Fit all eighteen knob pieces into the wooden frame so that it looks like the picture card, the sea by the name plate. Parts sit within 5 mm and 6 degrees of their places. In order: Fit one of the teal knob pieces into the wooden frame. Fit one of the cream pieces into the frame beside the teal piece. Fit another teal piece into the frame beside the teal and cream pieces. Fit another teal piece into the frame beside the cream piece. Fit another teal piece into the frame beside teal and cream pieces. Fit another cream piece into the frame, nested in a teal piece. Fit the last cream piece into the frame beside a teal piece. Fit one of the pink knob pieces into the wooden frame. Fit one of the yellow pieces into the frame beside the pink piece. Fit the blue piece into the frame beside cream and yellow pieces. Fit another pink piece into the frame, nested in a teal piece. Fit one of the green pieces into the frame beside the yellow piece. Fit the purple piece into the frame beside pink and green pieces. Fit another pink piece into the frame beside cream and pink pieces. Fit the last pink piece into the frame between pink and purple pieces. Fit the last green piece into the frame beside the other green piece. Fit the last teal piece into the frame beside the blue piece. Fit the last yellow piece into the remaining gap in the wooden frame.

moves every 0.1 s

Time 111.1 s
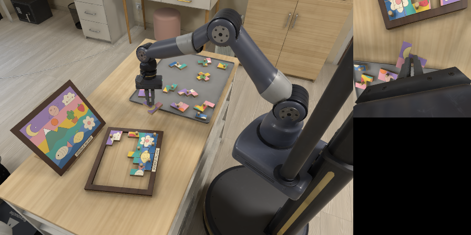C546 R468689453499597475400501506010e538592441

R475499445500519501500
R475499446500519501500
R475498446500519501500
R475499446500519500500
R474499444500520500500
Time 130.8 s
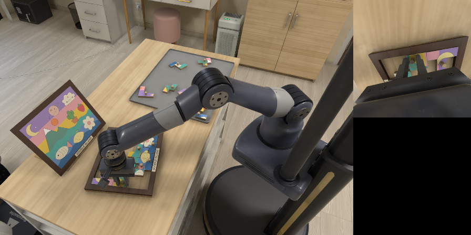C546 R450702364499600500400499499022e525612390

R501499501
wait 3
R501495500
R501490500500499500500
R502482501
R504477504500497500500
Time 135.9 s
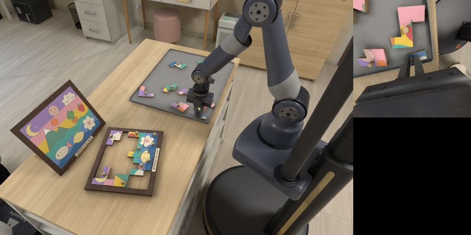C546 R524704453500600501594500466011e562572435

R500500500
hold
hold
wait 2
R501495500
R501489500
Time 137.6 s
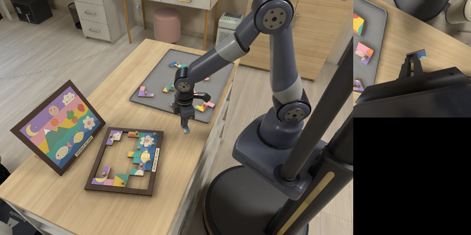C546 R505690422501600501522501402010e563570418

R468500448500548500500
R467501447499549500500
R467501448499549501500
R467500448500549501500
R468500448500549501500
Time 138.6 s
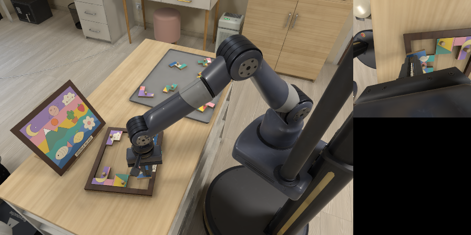C546 R472693366501600501400501494010e540590392

R491506487499514501500
R496504494500507501500
hold
hold
hold
hold
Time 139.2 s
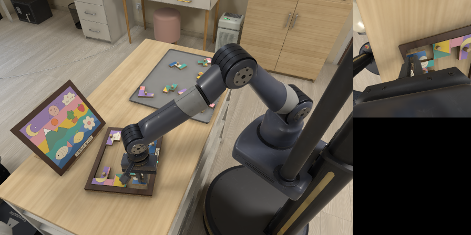C546 R470695363500600500400500507010e538593390

hold
R501499501
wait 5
R501501501
R501503500500502501500
R501505500
R501505500
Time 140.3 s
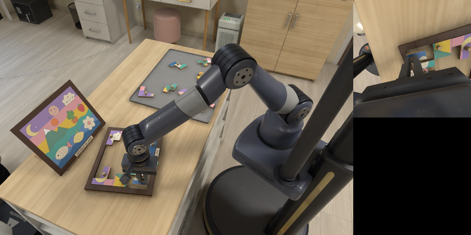C546 R470696363499600500400499509010e537593390

R501505500
R501505500
R501504501
R501503501
R500502500
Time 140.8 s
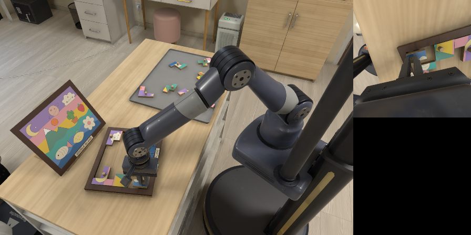C546 R470699363499600500400499509010e536594390

R500502500
R501502500
R501503500
R501504500
R502504500
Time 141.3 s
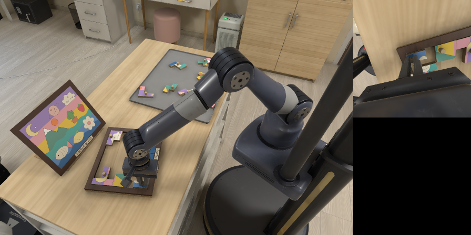C546 R470701362499600500400499509010e536595389

R502503500
R501503500
R501502500
R501499500
hold
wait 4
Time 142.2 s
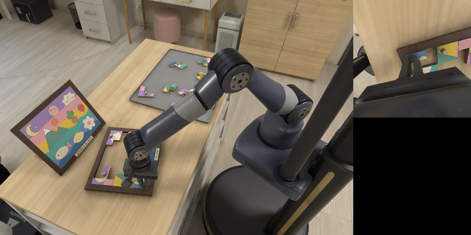C546 R470702362499600500400499509010e535596389

R501499500500500500513
hold
hold
hold
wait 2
R501496501
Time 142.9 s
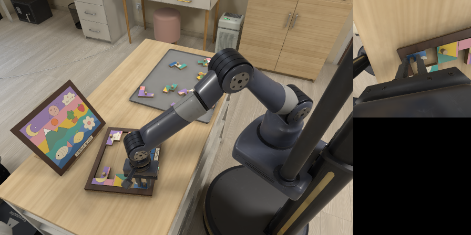C546 R470702362499600500400499509023e535596389

R501491501
R501483502500501500500
R503478504500502500500
R508478512499506500500
R514481522500511500500
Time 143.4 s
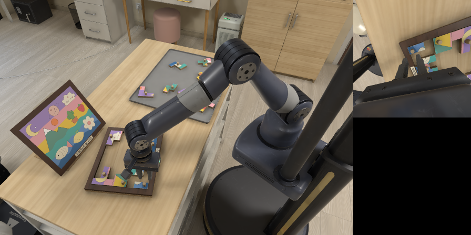C546 R472692366499600500401499516023e539590392

R521487535500516500500
R528494544500521500500
R532498550500524500500
R533499553500525499500
R535499555500526499500
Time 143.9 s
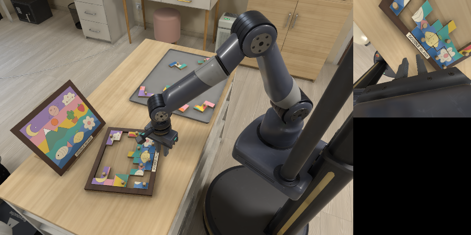C546 R488690392499600499417500556023e550578404

R535499555500526500500
R534499555501525500500
R535499556501526499500
R534500553500526499500
R534500555500526500500
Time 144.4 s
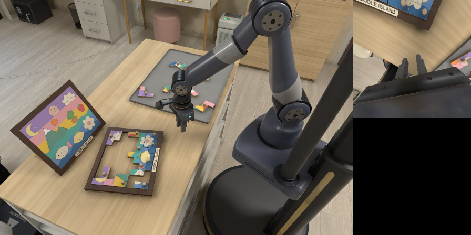C546 R505690423499600499454501589023e562570418

R534499555501525500500
R534499555501525499500
R534500554501526499500
R534502555501526500500
R531505552501524500500
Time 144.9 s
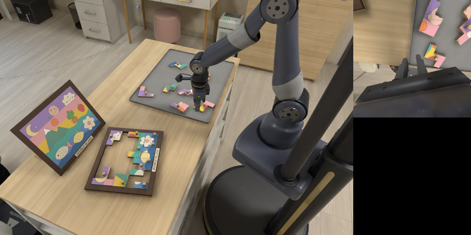C546 R523691453499600499501501600023e572567429

R529509547500522499500
R523513539501518499500
R517514528501512499500
R510511516501507500500
R504507507501503500500
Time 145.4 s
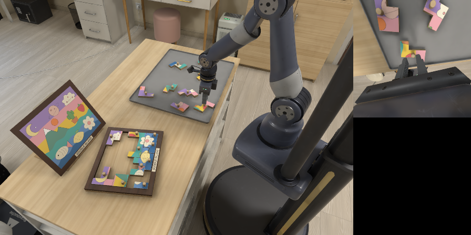C546 R532697469500600500526500596023e572569440

R501503502
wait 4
R500500500
hold
hold
hold
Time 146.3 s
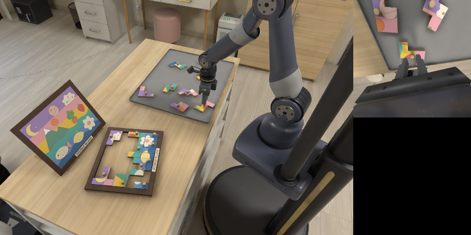C546 R532698469500600500526500596023e571570440

R501505500
R501510500
R501513500
R501513500
R501510500
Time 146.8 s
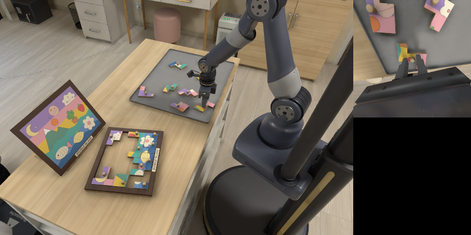C546 R532704469500600500526500596023e567572443

R500504500
R501501500
R501500500
hold
R500500500500500500477
hold
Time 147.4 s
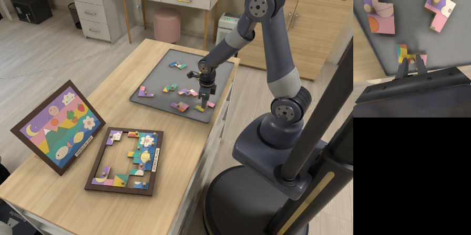C546 R532704469500600500526500596018e566573444

hold
hold
hold
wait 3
R501494500
R501488500
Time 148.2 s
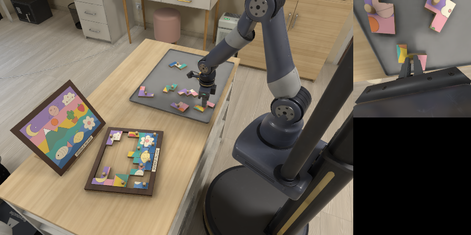C546 R532704469500600500526500596010e567572443

R500480499500499500500
R496475497500497500500
R488475492500491500500
R478477487500484500500
R465486479500476500500
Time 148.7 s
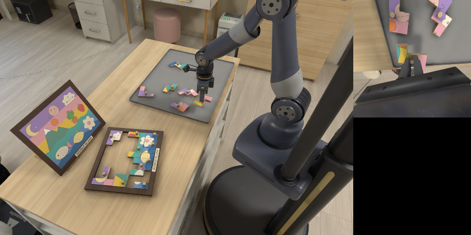C546 R527692466500600501513499599010e572568436

R455494473500469500500
R448498469499464500500
R445499467499462501500
R445500466499462501500
R445500465499461500500
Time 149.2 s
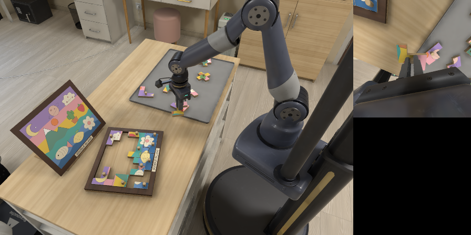C546 R499690448500600501449500586010e558573430

R443501465499460500500
R444501467499461501500
R445500467499461501500
R445501466500461501500
R446503467500463501500
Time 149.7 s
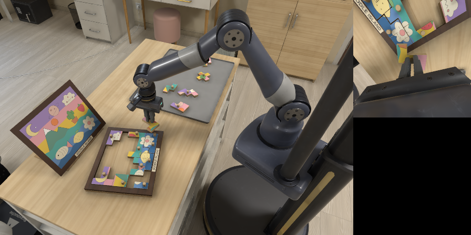C546 R468690428501600501404500527010e539586422

R452506471499467501500
R463508478499473501500
R473509484500481501500
R485506491500489501500
R494503496500495500500
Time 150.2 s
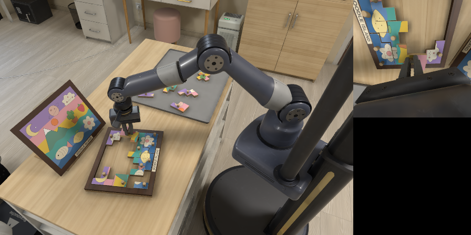C546 R450694416500600501402500483010e527601416

R499501499
hold
hold
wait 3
R502499501
hold
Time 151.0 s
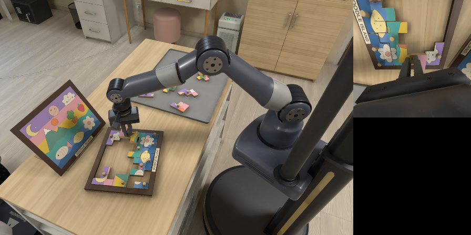C546 R449695416500600501402501481010e526602416

hold
R501498500
hold
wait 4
R501500500500499501500
R500502500500498501500
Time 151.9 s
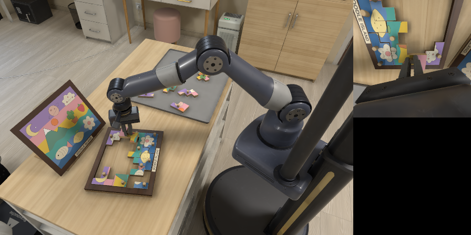C546 R449695416500600501402500481010e527601416

R500504500
R501505500500499500500
R502505500
R501504501
R501504501
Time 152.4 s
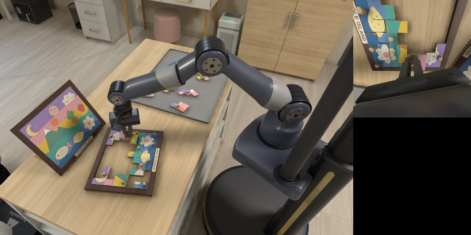C546 R449698416500600501402500479010e526603416

R501503500
R501502500
R501502500
R501502500
R502503500
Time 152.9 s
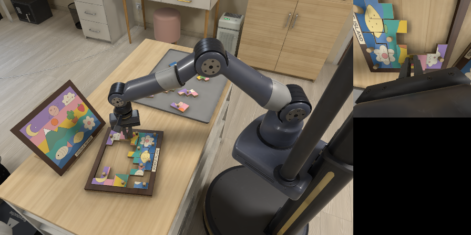C546 R449700416500600501402500479010e525604416

R502503500
R502503501
R502503501
R502503501
hold
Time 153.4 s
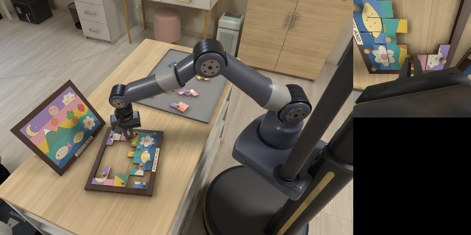C546 R449702416500600501402500479010e525604417

R501500500
hold
hold
R501499500499500500513
hold
R501500500500500500500
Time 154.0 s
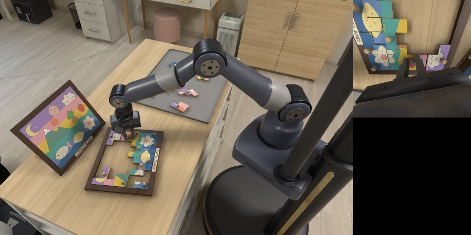C546 R449702416500600500402500479023e525604417

hold
R501499500
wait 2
R501495500
R501490501
R502482502
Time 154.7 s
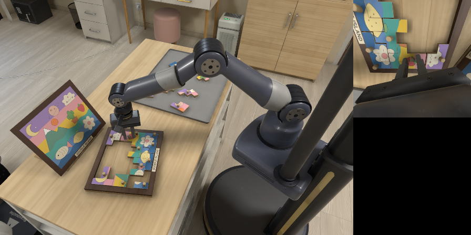C546 R449700416500600500402500479023e525604417

R504477504
R509476512
R516480522500499500500
R524487535500498500500
R531494545500497500500
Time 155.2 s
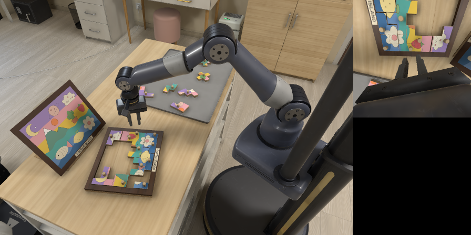C546 R457690429500600500403500477023e532595421

R535498552500497500500
R536498554500498500500
R537499556500498500500
R537499555500497500500
R537499555501497500500
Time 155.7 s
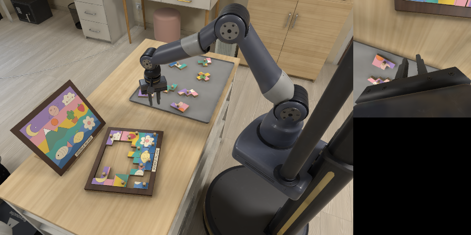C546 R476690460499600499404499472023e543586436

R537499555501497500500
R537499556500497500500
R538499556500497499500
R538499556
R537499555501498500500
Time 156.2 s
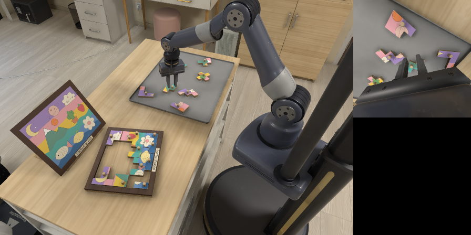C546 R495690491500600500405500467023e552584450

R538499556501497500500
R537499555500497500500
R536500555500497500500
R537500556501497500500
R538499556501497500500
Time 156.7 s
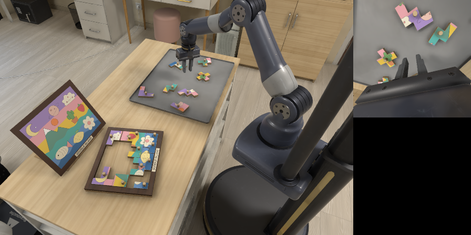C546 R515690522499600500408499462023e561587465

R537500555
R537500556500498499500
R536501554500497499500
R535506551501497500500
R533510548501497500500
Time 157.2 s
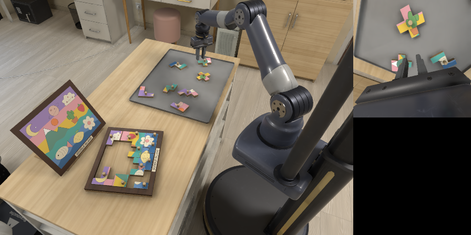C546 R533692552500600499410500457023e569599482

R526513539
R518514528501499500500
R510510514
R505506505
hold
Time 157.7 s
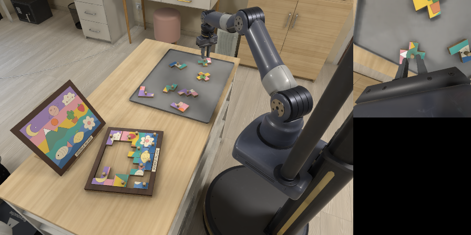C546 R540698564500600500410500456023e572610491

hold
hold
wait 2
R499499498
hold
hold
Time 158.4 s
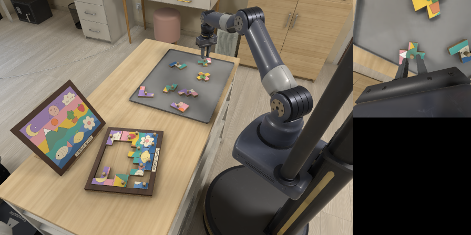C546 R540698563500600500410500456023e572610490

hold
R500505499
R500509499
R500512499
R500512499
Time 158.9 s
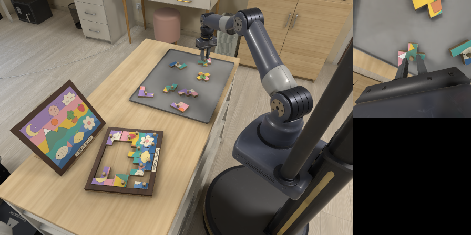C546 R540701563500600500410500456023e571611491

R500508499
R500504500
hold
hold
R501499499500500500477
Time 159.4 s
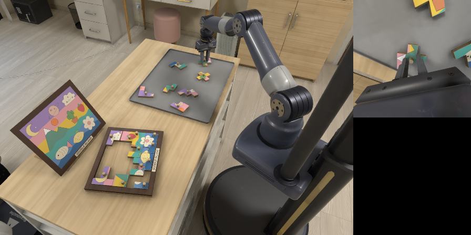C546 R539704563500600500410500456023e571613492

hold
hold
hold
hold
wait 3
R500494499
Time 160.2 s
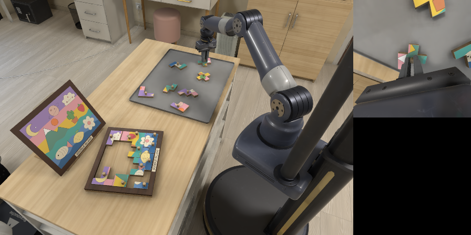C546 R540704563500600500410500456010e571613492

R500488499
R500480498
R498474496500498500500
R493473487500494500500
R488478476500490500500
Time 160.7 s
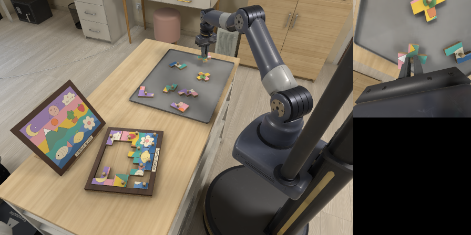C546 R538694561500600500412500452010e571606488

R482485464500484500500
R476493455500479500500
R472498448500476500500
R471499445499475500500
R471498444499475500500
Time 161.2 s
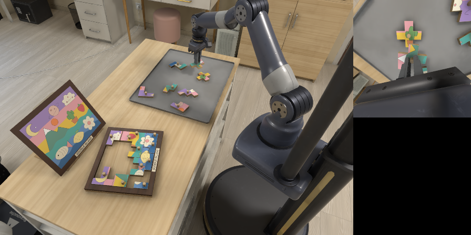C546 R525690536500600500438501422010e566591473

R470498443500474500500
R470499443500474501500
R471499444499474501500
R470499443499474500500
R471499444499474500500
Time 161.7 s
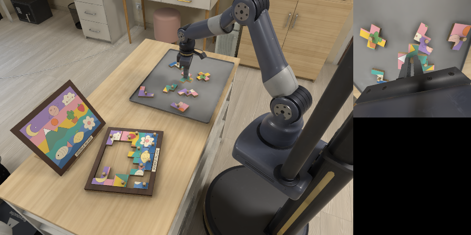C546 R509690504500600500483500401010e560582457

R471499444500474500500
R471499445500474500500
R471500445499475500500
R470499443499474501500
R471499444499474501500
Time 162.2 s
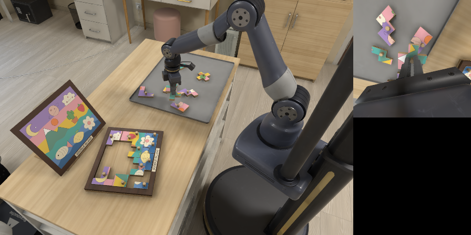C546 R493690473500600500533500405010e553580442

R470499444500474500500
R470499445500474500500
R470499443499474500500
R472499445499475500500
R471500444499474501500
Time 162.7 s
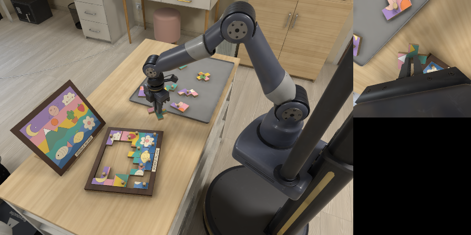C546 R477690441501600500574500433010e545582428

R470499445499474501500
R471499445500474500500
R471499445500474501500
R470499444499474501500
R470500444499474500500
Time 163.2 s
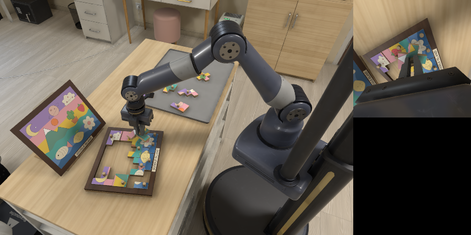C546 R463690413500600501596500473010e535590413

R471501446500475500500
R472503447500475501500
R475506452499478501500
R480508463499483501500
R486508473499487501500
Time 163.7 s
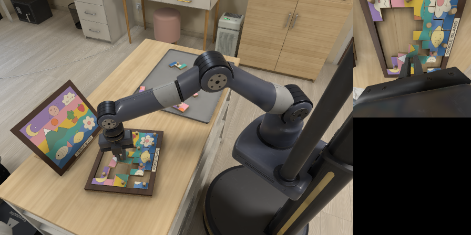C546 R447692382500600500598500520010e525606400

R492506485500492500500
R497504494500497500500
hold
hold
hold
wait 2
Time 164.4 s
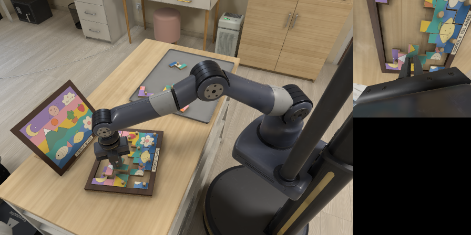C546 R445695378500600500596500527010e523611397

R502499502
hold
hold
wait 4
R501500500500499500500
R502502499500497500500
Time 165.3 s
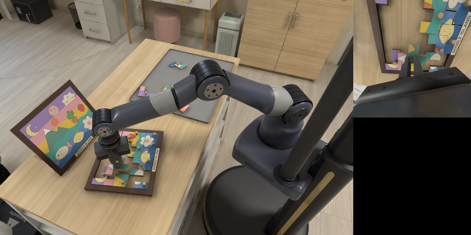C546 R445695378500600500596500528010e523611398

R502504499500497501500
R502505499
R501504500
R501504500
R501504501
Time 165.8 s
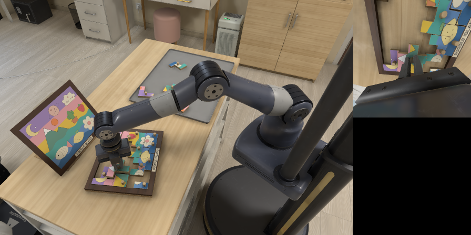C546 R445698378499600500595500530010e523611397

R501503501
R501502500
R501502500
R501502500
R501503500
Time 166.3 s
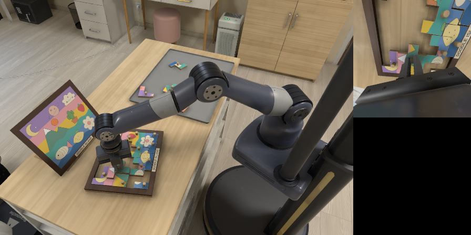C546 R445700378499600500595500530010e523612397

R501504500
R502504500
R502503500
R501502500
R501501500
